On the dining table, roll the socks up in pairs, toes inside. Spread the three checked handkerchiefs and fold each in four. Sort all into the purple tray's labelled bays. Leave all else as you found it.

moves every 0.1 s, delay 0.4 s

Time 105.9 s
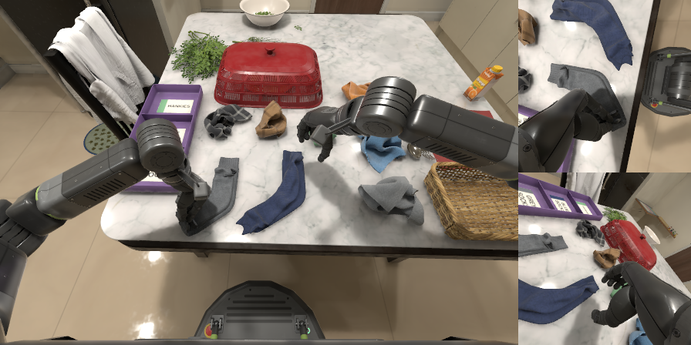C556 R534606341500600500452500588056t515511624i521582625m504583625r487583622l473585609e615565283 L454627306457577453446436445000t515461625i523449626m503450626r488453621l472451610e392590284 E500552

R529497499500496500500 L503503506490496510500e518488520
R529498498500496500500 L503503506490495510500e518488519
R526499498500497500500 L503502504491496509500e517490516
R515498499 L502501503495498505500e511494509
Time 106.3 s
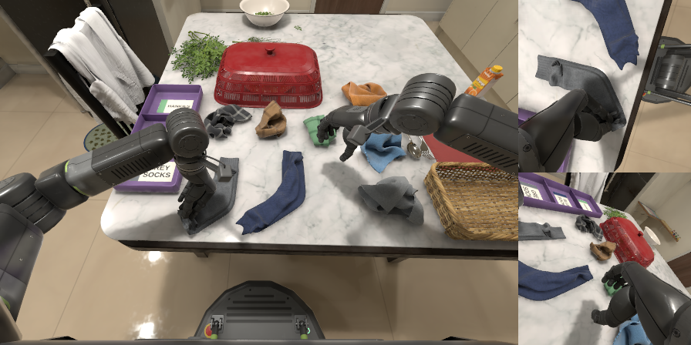C556 R546606341500600500447500584056t515511624i521582625m504583625r487583622l473585609e623562274 L455628308450561439460421454000t515461625i523449626m503450626r488453621l472451610e399585293 E500552

R504498499
L498500499
hold
hold
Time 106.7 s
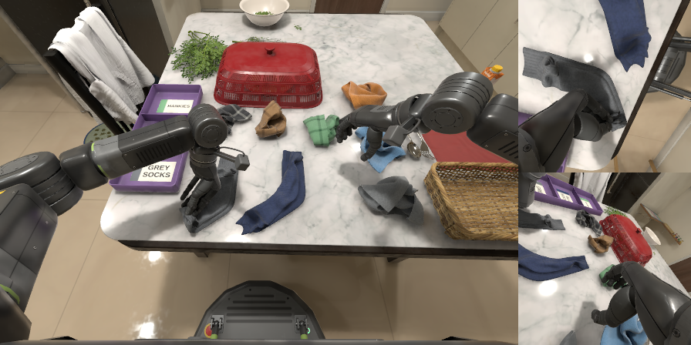C556 R556605341500600500443500582056t515511624i521582625m504583625r487583622l473585609e626560267 L457629310446547430472412463000t514461625i523449626m503450626r488453621l472451610e405581300 E500552

hold
R499499499
R498499499 L498499499
hold
